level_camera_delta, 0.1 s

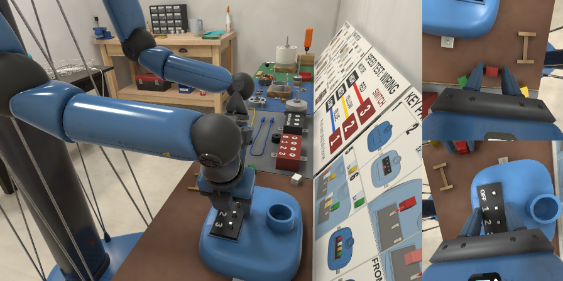R 27 383 409, 13 91 39, 95 0 -32, 51. L 33 422 592, -16 91 -38, -92 0 39, 41. Base. Camera 443, -2 49 87, 100 5 0

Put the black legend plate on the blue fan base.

R500500500500500500510 L500500500500500500473 B500500500
